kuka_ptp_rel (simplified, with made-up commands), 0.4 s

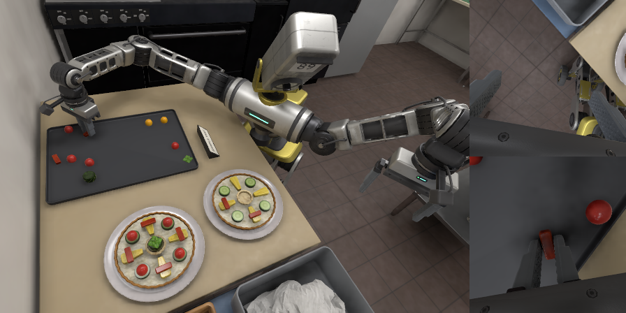R joints 125 66 -119 79 -77 96 4, 452 -459 18, 0 0 -100, 10 -100 0, 17. L joints 11 132 14 89 134 -112 9, 292 413 235, 0 0 -100, 0 -100 0, 110. Torso joints 248. Base. Camera 772 232 675, -61 -27 -74, -54 83 14

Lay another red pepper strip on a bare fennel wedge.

R: PTP_REL {A1 -0.07, A2 0.00, A3 -0.02, A4 0.01, A5 -0.02, A6 -0.06, A7 -0.06}
R: GRIP(11.0)
